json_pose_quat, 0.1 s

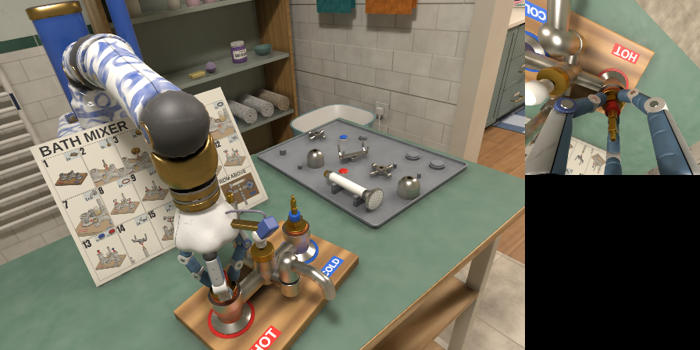R 724 -2 112, 2 0 -100, 11 -99 0, 23, tips 0 -18 146, 18 7 148, -17 12 145. Base. Camera 1072 -104 498, -74 42 -52, 56 82 -13
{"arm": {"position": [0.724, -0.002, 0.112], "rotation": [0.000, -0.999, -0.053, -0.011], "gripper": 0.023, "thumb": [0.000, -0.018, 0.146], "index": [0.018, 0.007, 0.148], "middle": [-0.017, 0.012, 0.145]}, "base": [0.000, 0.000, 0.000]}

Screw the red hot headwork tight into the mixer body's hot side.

{"arm": {"position": [0.721, -0.004, 0.110], "rotation": [0.002, -0.983, 0.186, -0.008], "gripper": 0.008, "thumb": [0.000, 0.001, 0.137], "index": [-0.012, -0.007, 0.129], "middle": [0.002, -0.003, 0.133]}}
